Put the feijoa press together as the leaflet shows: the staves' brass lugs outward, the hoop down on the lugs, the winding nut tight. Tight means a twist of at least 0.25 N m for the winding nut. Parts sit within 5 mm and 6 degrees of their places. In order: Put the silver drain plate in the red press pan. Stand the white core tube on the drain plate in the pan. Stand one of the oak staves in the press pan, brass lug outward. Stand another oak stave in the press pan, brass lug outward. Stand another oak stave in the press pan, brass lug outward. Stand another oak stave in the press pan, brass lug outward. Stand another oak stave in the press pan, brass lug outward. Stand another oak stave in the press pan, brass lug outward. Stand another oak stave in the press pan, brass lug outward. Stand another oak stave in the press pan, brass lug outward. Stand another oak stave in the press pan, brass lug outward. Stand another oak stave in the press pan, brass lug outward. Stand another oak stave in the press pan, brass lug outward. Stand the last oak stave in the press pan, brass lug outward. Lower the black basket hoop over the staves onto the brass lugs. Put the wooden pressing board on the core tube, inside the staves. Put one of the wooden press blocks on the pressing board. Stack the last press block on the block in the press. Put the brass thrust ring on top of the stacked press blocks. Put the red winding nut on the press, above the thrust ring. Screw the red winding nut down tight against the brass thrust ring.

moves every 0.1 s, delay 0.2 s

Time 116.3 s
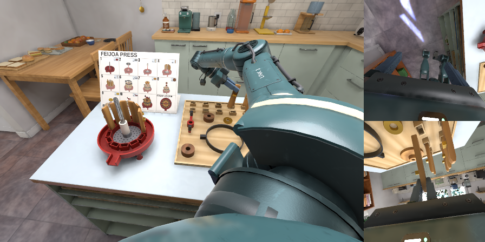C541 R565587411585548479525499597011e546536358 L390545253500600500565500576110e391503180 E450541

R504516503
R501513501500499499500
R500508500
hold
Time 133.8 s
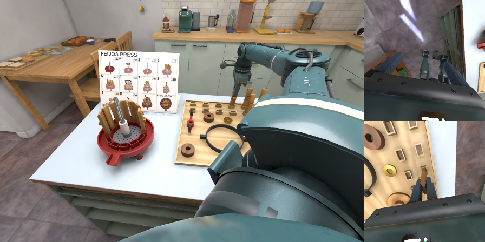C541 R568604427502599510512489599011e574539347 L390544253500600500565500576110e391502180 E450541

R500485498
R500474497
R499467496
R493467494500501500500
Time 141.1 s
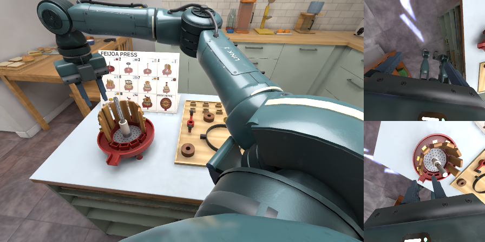C541 R436566357500600500577500563036e511519354 L390544253500600500565500576110e391502180 E450541

R553507521500492500500e552508506
R554508521500492499500e551509502
R554508520500492499500e548512499
R554509521500492499500e549513495
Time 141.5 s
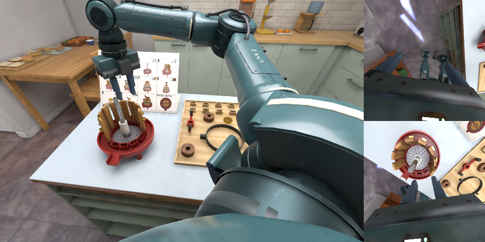C541 R458567365500600500570500572036e532522357 L390544253500600500565500576110e391502180 E450541

R553508521500492500500
R553508521500492500500
R553508521500492499500
R553509521500492499500
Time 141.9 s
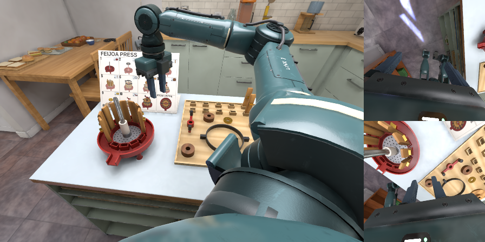C541 R482571374500600500560500580036e554528355 L390544253500600500565500576110e391502180 E450541

R554509520500492499500
R554508520500492500500
R553508521500492500500
R553508521500492499500
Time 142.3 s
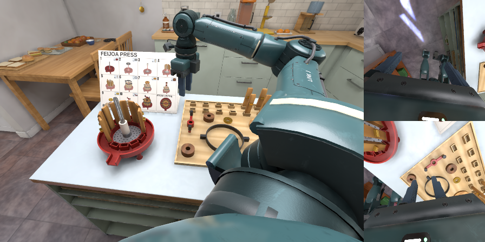C541 R506575383501600500550500587036e571535349 L390544253500600500565500576110e391502180 E450541

R553508521500492499500
R553508521500492500500
R553508521501491500500
R553508521501491499500e511509488
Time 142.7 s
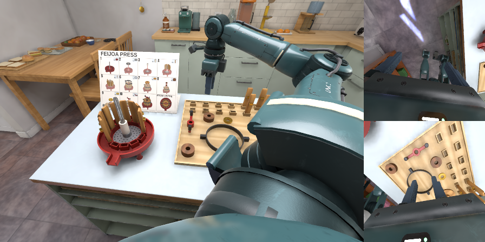C541 R530578392501600499539500592036e582540341 L390544253500600500565500576110e391502180 E450541

R553508520500492499500e507508492
R553509521500492500500
R553509521501492500500
R550508520501492499500
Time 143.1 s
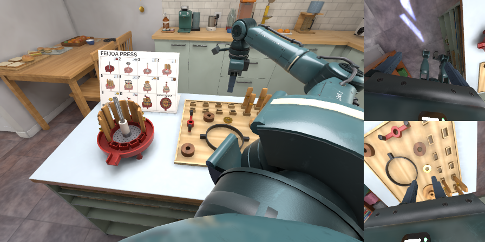C541 R554582401501600500527500596036e587543336 L390544253500600500565500576110e391502180 E450541

R545507518500493499500
R536508515500494499500
R526511511501495500500
R513518507
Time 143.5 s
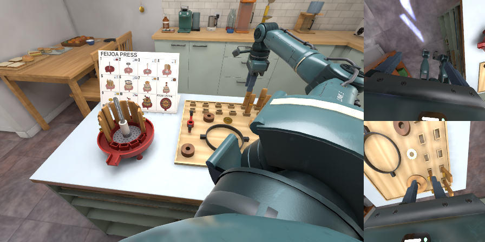C541 R576586409501600499515500599036e587542337 L390544253500600500565500576110e391502180 E450541

R504524503
R500528501
R500529500
R499523500
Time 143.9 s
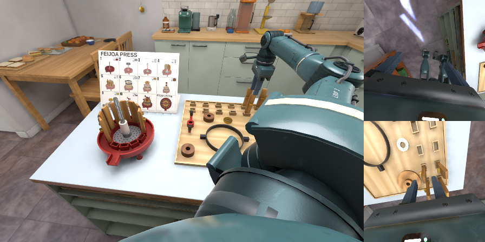C541 R583593413500600500511500599036e586542338 L390544253500600500565500576110e391502180 E450541

R499514500500500500500
R500506500
hold
hold
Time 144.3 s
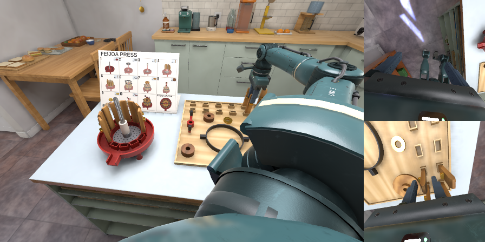C541 R583603412501600500511500599036e586542338 L390544253500600500565500576110e391502180 E450541

hold
R500500500500500500470
hold
hold
hold
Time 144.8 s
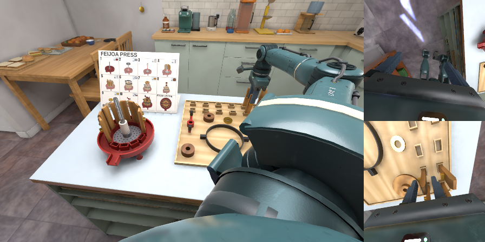C541 R584604412501600500511500599030e586542338 L390544253500600500565500576110e391502180 E450541

hold
hold
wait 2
R500492500
R500485500
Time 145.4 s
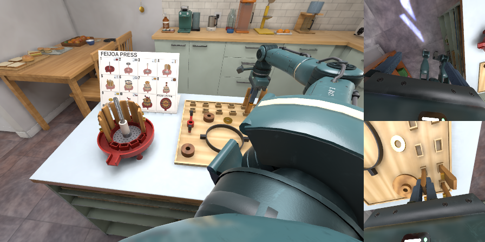C541 R584604412501600500511500599011e586542338 L390544253500600500565500576110e391502180 E450541

R500479500
R498476498
R488477494500501500500e503505495
R476481489500502500500
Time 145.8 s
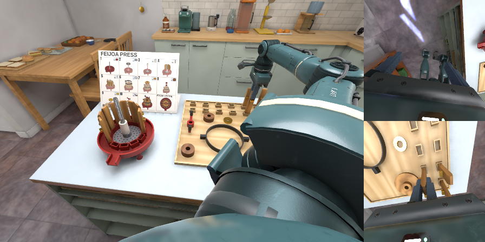C541 R584598412501600500511500599011e586542337 L390544253500600500565500576110e391502180 E450541

R462483484500502500500
R453484479499502500500
R448484477499503500500
R447484476500503500500
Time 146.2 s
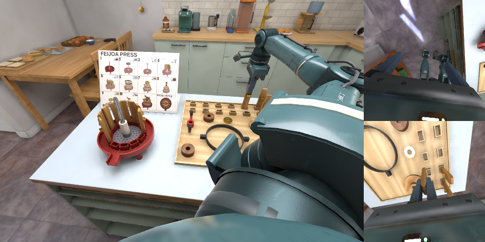C541 R573589408501600501513499599011e589544335 L390544253500600500565500576110e391502180 E450541

R446483476500503501500
R446483476499503501500
R446484477499502501500
R446484477499502500500
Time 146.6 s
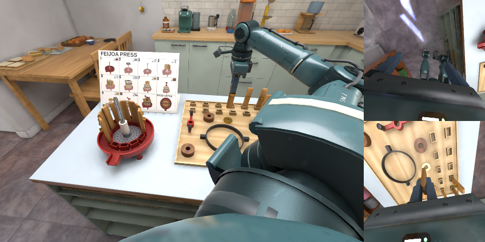C541 R550582398501600501518499598011e588543335 L390544253500600500565500576110e391502180 E450541

R446483476499503500500
R446483476499503501500
R447484477500503501500
R447484477500503501500
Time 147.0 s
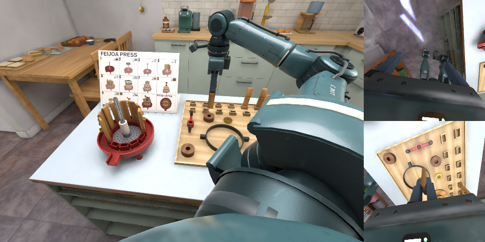C541 R526574388501600501522499598011e582539342 L390544253500600500565500576110e391502180 E450541

R447483477499503500500e467482518
R447483477499503500500e466478516
R447482477500503501500
R448483477500503501500
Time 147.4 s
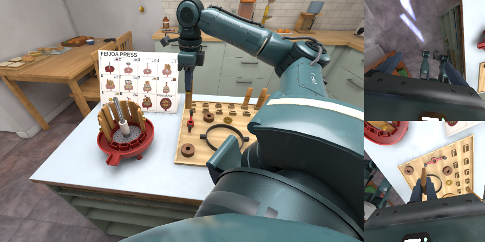C541 R503567377501600500526500597011e569533350 L390544253500600500565500576110e391502180 E450541

R447484477500503500500
R447484477500503500500
R447484477e452480503
R447483477500502501500e452478498
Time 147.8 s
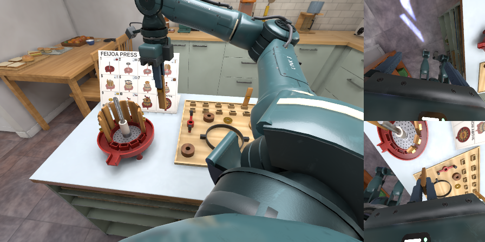C541 R479559367501600500530499595011e550524356 L390544253500600500565500576110e391502180 E450541

R448484477500503501500
R450488478500503501500
R457497481500502501500
R465508485500502500500
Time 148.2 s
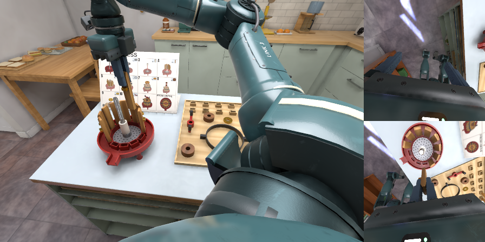C541 R456552357501600500534500594011e528515355 L390544253500600500565500576110e391502180 E450541

R475522490
R484535493500501501500
R493546497e498516505
R498551500e502518506
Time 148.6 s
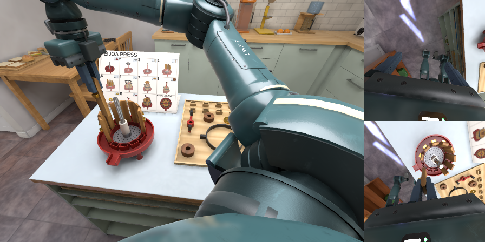C541 R440555350501600500537499593011e513515353 L390544253500600500565500576110e391502180 E450541

R500546500e502518505
R500537500
R500524500
R500515500
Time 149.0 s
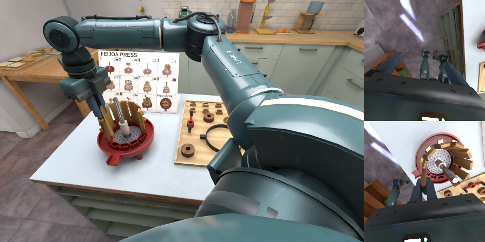C541 R438576349500600500538500593011e512523355 L390544253500600500565500576110e391502180 E450541

R500506500
hold
hold
R500500500
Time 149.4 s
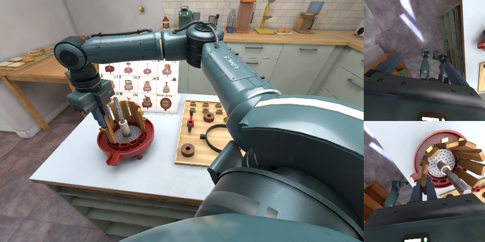C541 R438584349500600500538500593011e512526356 L390544253500600500565500576110e391502180 E450541

hold
R500501500
R501503500
R501505500
R500508500
R500510500
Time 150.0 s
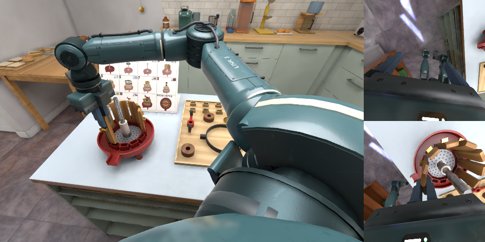C541 R438584349500600500538500593011e513527356 L390544253500600500565500576110e391502180 E450541

R500513500
R500513500
R500510500
R500506500
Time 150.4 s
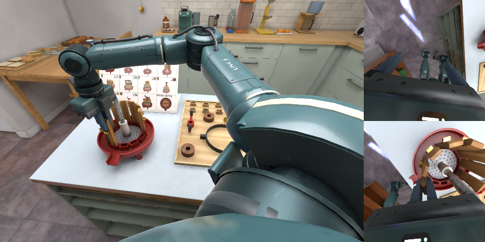C541 R438589349500600500537500593011e512529356 L390544253500600500565500576110e391502180 E450541

hold
hold
R500501500500500499511
hold
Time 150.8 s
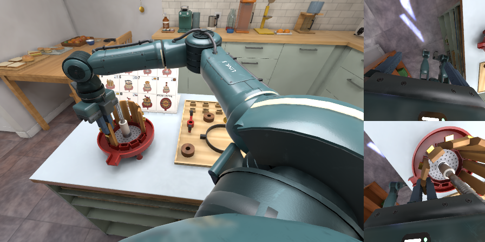C541 R438592349500600500537500593011e512530356 L390544253500600500565500576110e391502180 E450541

hold
hold
hold
hold
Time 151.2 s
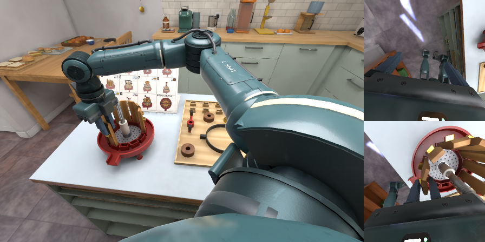C541 R438592349501600500537499593022e512530356 L390544253500600500565500576110e391502180 E450541

R500493500500500500528
R500484500
R500470500e502485498
R500460500e502480497
R501458500e502482497
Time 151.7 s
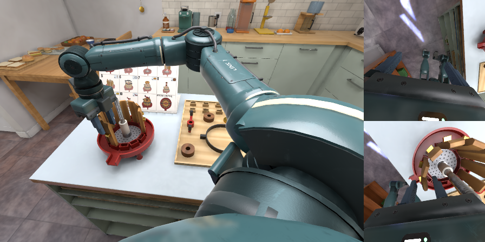C541 R438587349501600500538499593044e512529356 L390544253500600500565500576110e391502180 E450541

R503463502e503485497
R511472506e511490500
R521480511501499500500e520493503
R535490518501498500500e533498506
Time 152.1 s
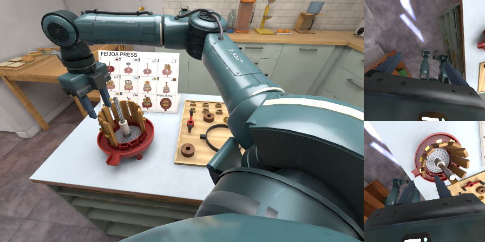C541 R439570350501600500537499593050e513521355 L390544253500600500565500576110e391502180 E450541

R545499523501498499500e543505507
R550504526501497499500e548509505
R551507527501497499500e549511502
R551508527501497499500e548512499
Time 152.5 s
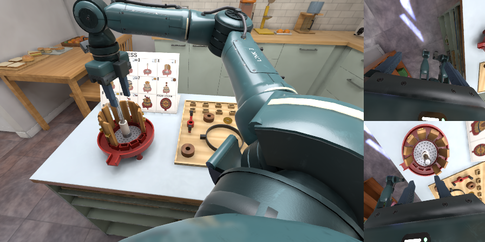C541 R455566358501600502535498594050e527520357 L390544253500600500565500576110e391502180 E450541

R551508527
R551508527501498499500
R552508527501497499500
R551508526501497500500
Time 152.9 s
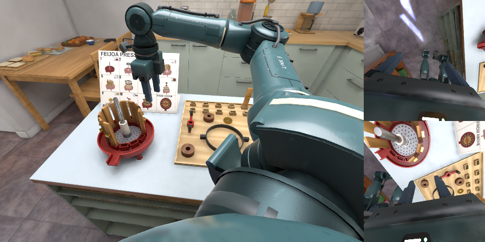C541 R478570370501600503531497595050e548526357 L390544253500600500565500576110e391502180 E450541

R551508526501497500500
R551508527501497499500
R551508527501498499500
R552508527501498499500
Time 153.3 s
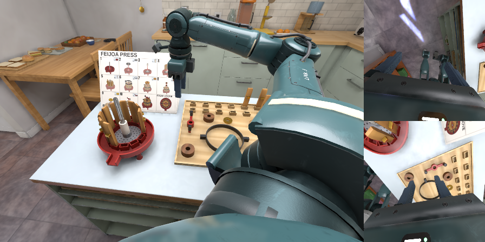C541 R501574382501600505526495596050e566533351 L390544253500600500565500576110e391502180 E450541

R552508527501497499500
R551508527501497499500
R551508527501497500500
R551508527502497500500
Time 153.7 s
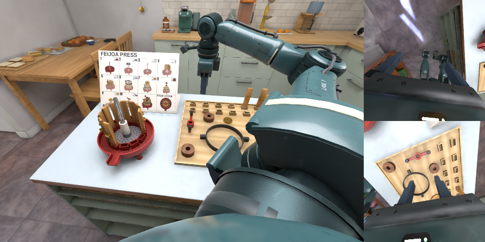C541 R525577394502600506522494597050e578538344 L390544253500600500565500576110e391502180 E450541

R551508527502498499500e510508491
R551508527501498499500e506507495 Le500503501
R551508527501497500500e502503497
R551508527502497500500
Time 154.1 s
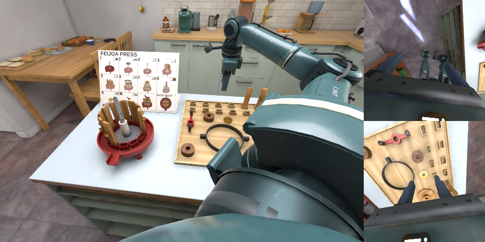C541 R547580406502600507519493598050e584540339 L390544253500600500565500576110e391502180 E450541

R550508527502497499500
R547508526501497499500
R543508524501498499500
R535508520502498499500
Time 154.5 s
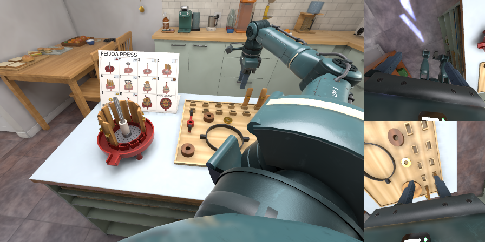C541 R570584417502600509514491599050e585541339 L390544253500600500565500576110e391502180 E450541

R525511515
R513517509501499500500
R504524504
R500529501
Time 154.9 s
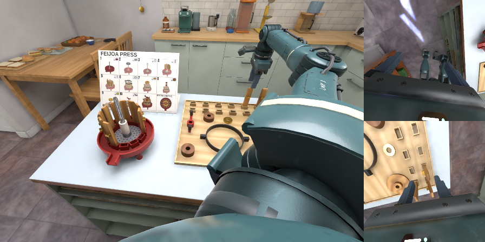C541 R585589424502600510512490599050e579539344 L390544253500600500565500576110e391502180 E450541

R499530500
R499523500
R499513500
R500506500
